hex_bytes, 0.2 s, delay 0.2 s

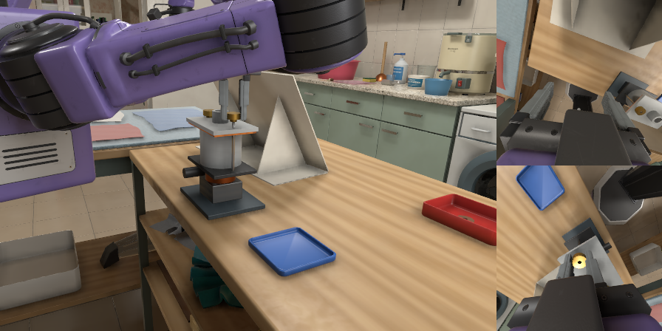R -25 124 704, 0 100 -1, -99 0 -10, 26. L -171 69 1006, 0 100 0, 68 0 -74, 94. Base. Camera 328, 1 31 95, 100 -2 0

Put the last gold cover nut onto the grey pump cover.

800800800800800800FFF800800800800800800000800800800
